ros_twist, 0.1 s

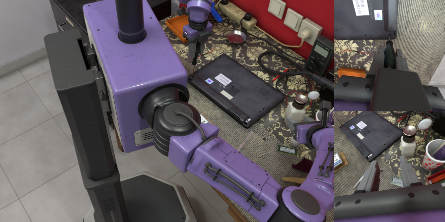R 511 -169 178, 20 79 -58, 97 -24 0, 42. L 346 260 162, 0 0 -100, -99 -17 0, 23. Base. Camera -107 -685 1096, 21 59 -78, 94 -34 -1

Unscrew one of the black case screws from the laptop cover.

right_twist: {linear: {x: 0.000, y: 0.000, z: 0.000}, angular: {x: 0.00, y: 0.00, z: 0.00}}
right_gripper: {position: 0.042}
left_twist: {linear: {x: 0.000, y: 0.000, z: 0.000}, angular: {x: 0.00, y: 0.00, z: 0.50}}
left_gripper: {position: 0.000}
cmd_vel: {linear: {x: 0.000, y: 0.000}, angular: {z: 0.00}}
